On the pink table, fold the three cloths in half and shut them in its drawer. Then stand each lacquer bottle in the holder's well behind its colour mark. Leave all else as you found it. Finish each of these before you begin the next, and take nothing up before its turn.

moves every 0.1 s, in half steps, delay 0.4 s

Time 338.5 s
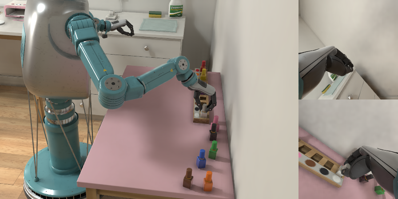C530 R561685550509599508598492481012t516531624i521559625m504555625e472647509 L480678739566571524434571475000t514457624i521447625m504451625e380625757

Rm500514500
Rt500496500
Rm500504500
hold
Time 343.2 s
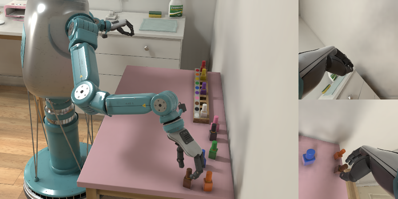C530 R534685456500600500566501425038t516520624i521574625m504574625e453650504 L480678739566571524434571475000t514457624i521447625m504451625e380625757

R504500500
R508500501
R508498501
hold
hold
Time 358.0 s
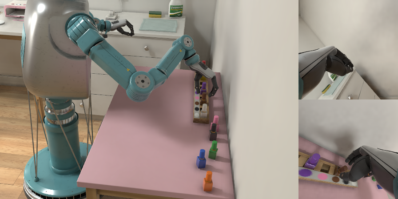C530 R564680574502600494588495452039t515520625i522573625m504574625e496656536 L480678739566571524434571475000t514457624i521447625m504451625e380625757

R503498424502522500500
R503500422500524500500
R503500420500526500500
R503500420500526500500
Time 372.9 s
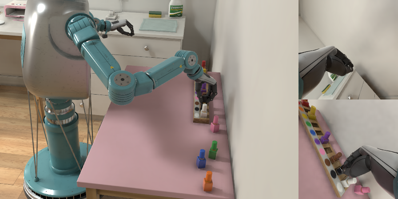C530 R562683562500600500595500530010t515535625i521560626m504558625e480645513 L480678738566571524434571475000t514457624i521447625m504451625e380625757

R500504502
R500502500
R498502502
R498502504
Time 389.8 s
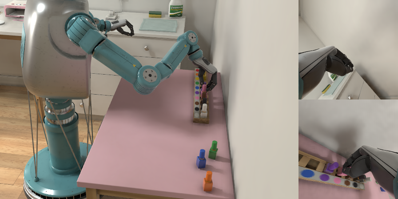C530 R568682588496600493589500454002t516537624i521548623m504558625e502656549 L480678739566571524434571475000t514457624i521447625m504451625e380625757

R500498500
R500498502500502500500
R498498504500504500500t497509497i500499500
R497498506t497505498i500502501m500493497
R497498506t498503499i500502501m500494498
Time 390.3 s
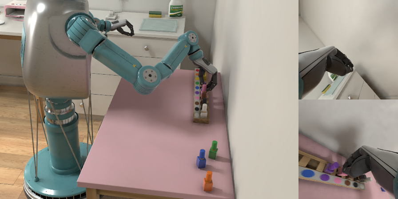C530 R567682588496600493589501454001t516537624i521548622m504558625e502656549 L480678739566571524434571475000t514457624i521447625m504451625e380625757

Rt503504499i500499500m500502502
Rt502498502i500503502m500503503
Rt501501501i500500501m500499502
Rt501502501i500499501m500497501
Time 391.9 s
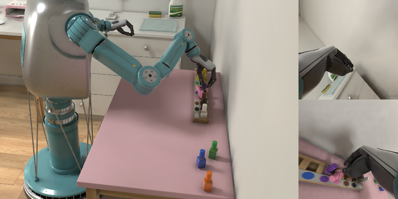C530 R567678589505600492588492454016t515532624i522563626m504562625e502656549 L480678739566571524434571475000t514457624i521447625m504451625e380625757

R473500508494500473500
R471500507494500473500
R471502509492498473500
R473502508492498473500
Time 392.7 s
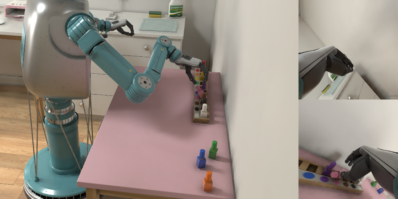C530 R560676591541590484579456457032t515523624i521570625m504570625e495661543 L480678739566571524434571475000t514457624i521447625m504451625e380625757

R489520513496500478500
R489522513496500480500e481526512
R491520513495500484500e479528512
R493518509497500488500e481522510
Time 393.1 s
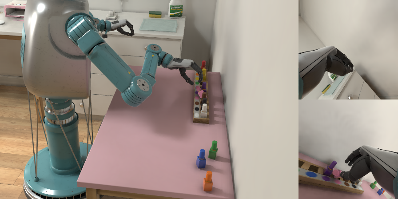C530 R556678593558579481569439460032t515523624i521570625m504570625e492664542 L480678739566571524434571475000t514457624i521447625m504451625e380625757

R497510506499498492500e490512505
hold
R500500500
hold
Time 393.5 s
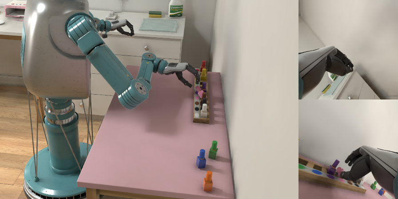C530 R554681596569570478560429462032t515523624i521570625m504570625e489669544 L480678739566571524434571475000t514457624i521447625m504451625e380625757

hold
R504504498
R510508497
R512512495
R514514495
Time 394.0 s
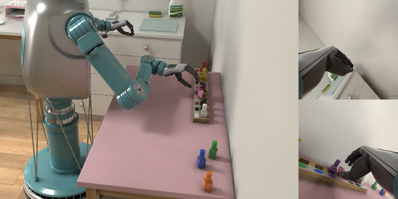C530 R554682596570568479558428463032t515523624i521570625m504570625e488670545 L480678739566571524434571475000t514457624i521447625m504451625e380625757

R514516495
R514516495500498500500
R512514495
R510510497
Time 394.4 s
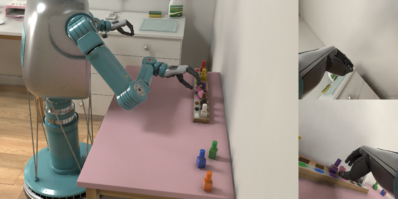C530 R556684596570568479558428463032t515523624i521570625m504570625e488670545 L480678739566571524434571475000t514457624i521447625m504451625e380625757

R506506499
hold
hold
Rt500504500i500498500m500498500
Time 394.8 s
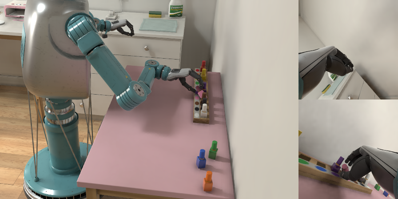C530 R559687595571568479559428463032t515523624i521570625m504570625e487670544 L480678738566571524434571475000t514457624i521447625m504451625e380625757

Rt500506500i500496500m500496500
Rm500496500
Rt500505500i500496500m500496500
Rt500504500i500496500m500496500
Rt500504500i500496500m500496500
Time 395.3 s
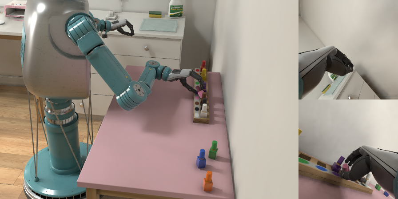C530 R560687595571568479559428463031t515524624i521570625m504570625e487671544 L480678739566571524434571475000t514457624i521447625m504451625e380625757

Rt500499500i500496500m500496500
Rt500499500i500496500m500495500
Ri500496500
Ri499500500m500495500
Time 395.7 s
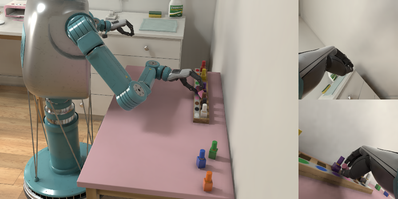C530 R560687595571568479559428463020t515530624i521565625m504565625e487670544 L480678739566571524434571475000t514457624i521447625m504451625e380625757

Rt500504499i499499500m501500500
Rt501510497i499495498m500498499
Rt501515496i500491497m500497498
Rt501511497i500493498
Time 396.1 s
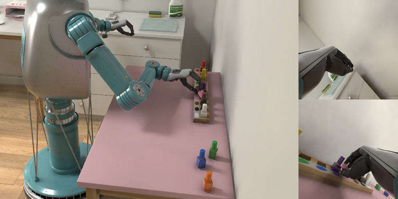C530 R560687595571568479559428463016t515530625i522560625m504560625e487671544 L480678739566571524434571475000t514457624i521447625m504451625e380625757

Ri500494498
hold
hold
hold
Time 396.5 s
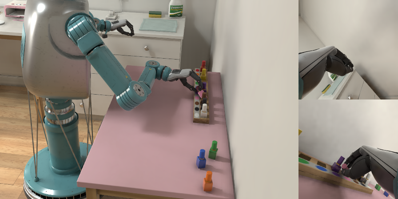C530 R560687595571568479559428463013t515532624i521560625m504560625e487671544 L480678739566571524434571475000t514457624i521447625m504451625e380625757

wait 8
R500498500 L511496491500504500500
R500496500 L522494480500506500500
R500492500504500502500 L531492473500508500500
R500488498506500503500 L533492471500510500500
R502486496512500505500 L535490469500510500500
R505486494515500507500 L537490465500512500500
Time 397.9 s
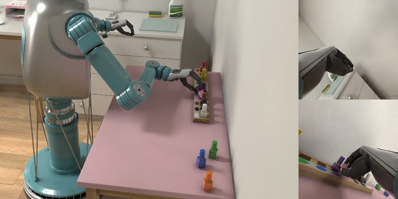C530 R560687595571568479559428463013t515532624i521560625m504560625e487670544 L481678738567571524434571476000t514457624i521447625m504451625e380626757

R505484492519500510500 L540490461500512500500
R505482490523498512500 L542492460500512500500
R505484488527498514500e502484478 L544492458500514500500
R505484488529500517500e502482478 L546490456500514500500
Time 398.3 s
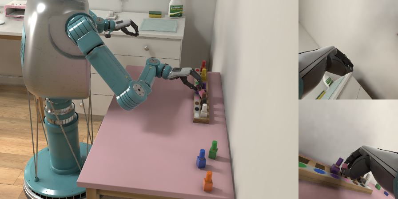C530 R560685594569570482560431460012t515533624i521560625m504559625e487670543 L488676732568571519432571480000t514457624i521447625m504451625e382633756

R507484489529500517500e500484478 L548492454500514500500
R507488487531498517500e496486476 L548492452500516500500
R507490485531498517500 L551492450500516500500
R507490485531498517500i499492497 L551494448500516500500
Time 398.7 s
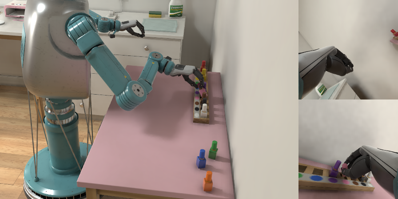C530 R560682593562578495566444450012t515533624i521560625m504559625e487668540 L497674723569571513430571487000t514457624i521447625m504451625e388642755

R507494485531498517500 L551494446500516500500
R509496485531500517500 L551496446500516500500e559518487
R509496485531500517500 L551496444500518500500
R507498485531500517500 L551496444498518500500
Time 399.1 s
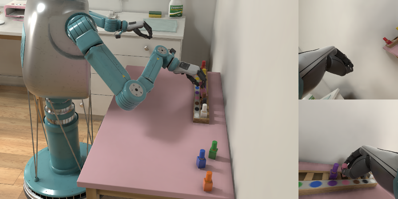C530 R562680591552584514572465441012t515533624i521560625m504559625e487665535 L508672712570571506429570495000t514457624i521447625m504451625e398651752

R507498485527498514500 L551498444498518500500
R507500487525498512500 L551500444500518500500
R507502491521500510500e494490481 L549500444500520500500
R503502492517500510500 L549500444500520500500
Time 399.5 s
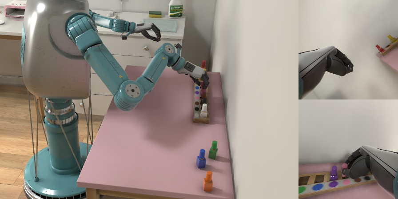C530 R563679589541585534576489436012t515533624i521560625m504559624e485662530 L519671700570571497429570504000t514457624i521447625m504451625e411656749

R503500494 L547502446500520500500
R500500498504500502500 L547502446500520498500e556488477
R500500500 L545504446500520500500
L545504446500520500500
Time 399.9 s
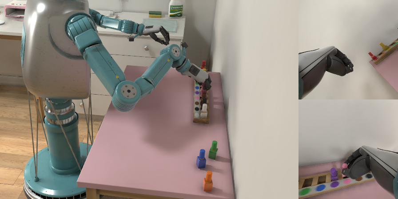C530 R564679587533580550576508436012t515533624i521560625m504559624e483660526 L530671688569571487430570513000t514457624i521447625m504451625e423658744

L543504448498518500500
L541504449498518500500
L539506451500518500500
L536506453500516500500
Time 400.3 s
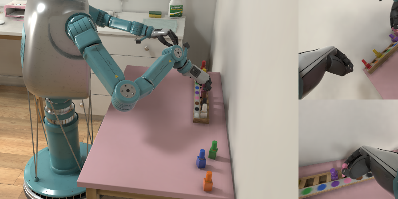C530 R564679586531579553576513437012t515533624i521560625m504559624e483660525 L540672676567571478433571523000t514457624i521447625m504451625e436656739

L534506455500516500500
L532506457500514500500
L530506460500512500500
L527506464500512500500
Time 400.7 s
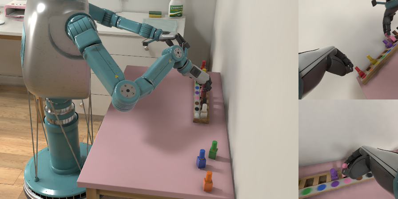C530 R564679586531579553576513436012t515533624i521560625m504559624e483660525 L549673664563571468437571532000t514457624i521447625m504451625e446653733

L525506468500512500500
L521506472500510500500
Rm500499500 L512504483
L505500494500502500500
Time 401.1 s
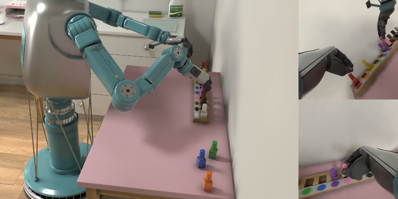C530 R564679586531579553576513436012t515533624i521560625m504559624e483660525 L555674655559571462440571538000t514457624i521447625m504451625e455650725

hold
hold
R500502500496502498500
R498502502490504497500
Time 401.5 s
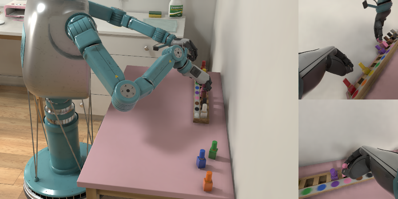C530 R564679586531579553576513437012t515533624i521560625m504559625e483660525 L560675649557571458443571542000t514457624i521447625m504451625e460647719

R496502504486506497500
R498502502486508495500
R498504502488506495500
R498502502490506497500
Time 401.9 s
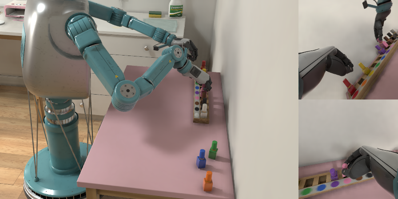C530 R564679586531579552576512436012t515533624i521560625m504559625e483660525 L560675649556571458443571543000t514457624i521447625m504451625e461647719

hold
R500500500496500500500
R498500500498500500500
hold
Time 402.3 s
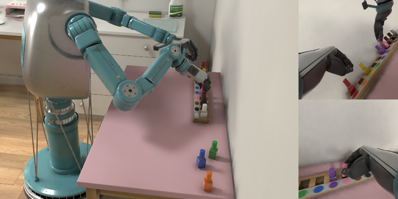C530 R564680586536583543573504432012t515533624i521560625m504559625e484661528 L560675649557571458443571542000t514457624i521447625m504451625e461647719

R500500500
hold
R500502500502496500500
R498506498502494498500
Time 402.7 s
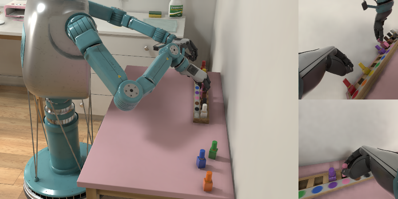C530 R564680586537584540572501431012t515533624i521560625m504559625e485662529 L560675649557571458443571543000t514457624i521447625m504451625e461647719

R498506498
R498504500
hold
R498502504502500502500
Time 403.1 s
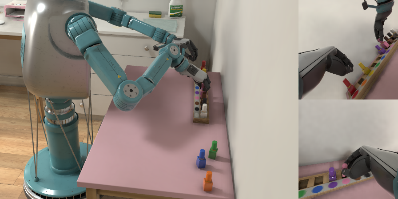C530 R564680586537583541573501432012t515533624i521560625m504559625e485662528 L560675649556571458443571542000t514457624i521447625m504451625e461647719

R502502502505500507500
R504504498505500510500
R506506497505500512500
R506506497503500510500i500491497m501497499
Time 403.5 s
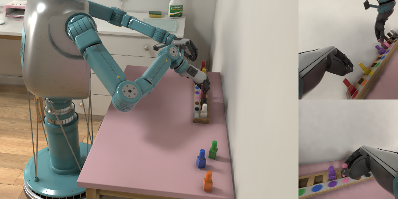C530 R563681586537583542574501432012t515533624i521560625m504559625e484662527 L560675649557571458443571542000t514457624i521447625m504451625e461647719

R504506498501500508500t501511497i500490497
Rt501512496i499489496
Rt501513496i499489496m500496499
hold
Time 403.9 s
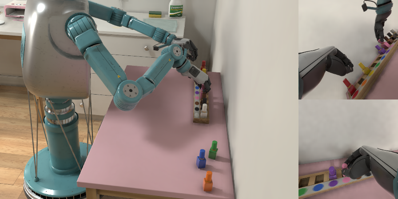C530 R564681586531584545573509433012t515533624i521560625m504560625e485661528 L560675649557571458443571542000t514457624i521447625m504451625e461647719

hold
R500502500
R500498502
R497498506500500498500
R497498508500500496500t501508498i499492497m500498499
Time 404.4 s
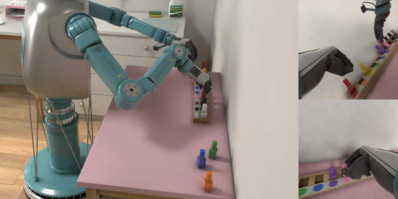C530 R565682586529584545573511433012t515533624i521560625m504559625e486661529 L560675649557571458443571542000t514457624i521447625m504451625e461647719

R497500506
R498500502504500498500
R500502498506500501500
R501504494508500503500
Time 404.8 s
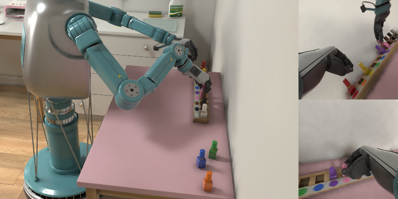C530 R564681586529584545573510433012t515533624i521560625m504559625e486661529 L560675649556571458443571542000t514457624i521447625m504451625e461647719

R503506494508500505500
R502506496506500505500
hold
hold
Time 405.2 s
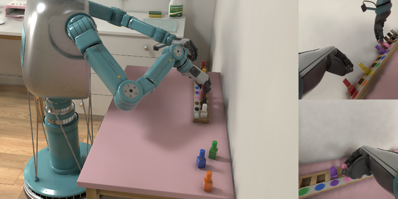C530 R564681587530583547573511433013t515532624i521559625m504559625e485661529 L560675649557571458443571543000t514457624i521447625m504451625e461647719

hold
R502504498502500500500
R502506496502500502500
R502508496502500502500
R500506498502500500500
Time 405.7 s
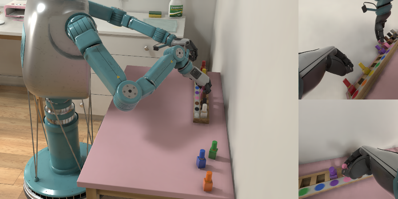C530 R564682586528582550573515433013t515532624i521559625m504559625e484661528 L560675649557571458443571542000t514457624i521447625m504451625e461647719

hold
R500500500
hold
hold
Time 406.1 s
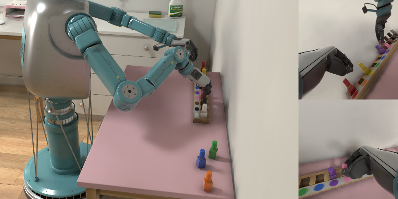C530 R565683586528582551573517433013t515532624i521559625m504559625e484662528 L560675649557571458443571542000t514457624i521447625m504451625e461647719

Rt501507498i500494498 L499500510
Rt500502500i500498500m500499500 L500500524500502500500
Rt500499500i500501500m500501500 L501500534500504500500
Rt500499500i500501500m500502500 L501500538500504500500
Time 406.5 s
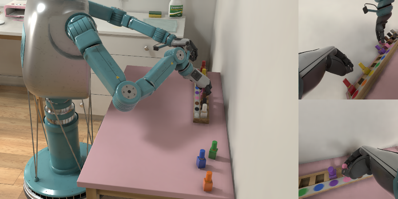C530 R565684586528581551573517434013t515532624i521559625m504559625e483662528 L560675649557571458443571542000t514457624i521447625m504451625e461647719

Rt500498500i500502500m500503500 L500498542500504500500
R500498500t500498500i500502500m500503500 L500500546500504500500
R500484500t500495500i500506500m500507500 L500500548500506500500
R500468500t501490500i500511500m500512500 L502500550
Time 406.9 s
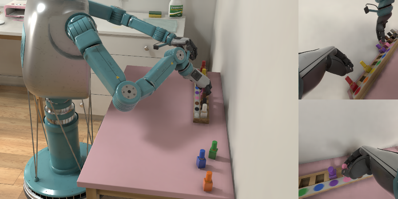C530 R565684586528581551573517434014t515531624i521560625m504559625e483662528 L560675652556571457444571543000t514457624i521447625m504451625e460645721

R500462498498498500500t501492500 L501500552500504500500
R499466494496496500500 L501502554500506500500
R498470482494492499500e504474478 L499500552500506500500
R497474468492486501500 L500500550500506500500
